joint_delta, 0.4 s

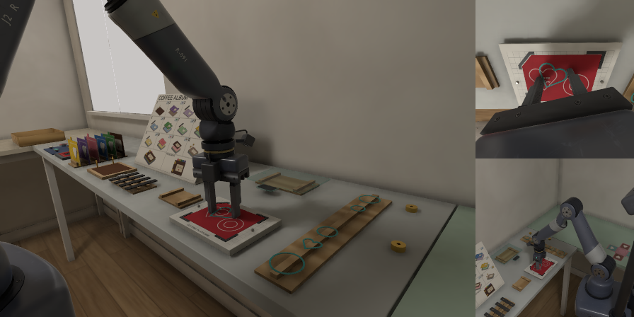R joints 15 43 95 0 42 -16, 473 -113 27, 0 0 -100, 2 -100 0, 49. Torso joints 478. Base. Camera 18 -438 284, 82 51 -25, 51 -86 -6

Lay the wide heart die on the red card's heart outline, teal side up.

R498500501500499483500 B500500500
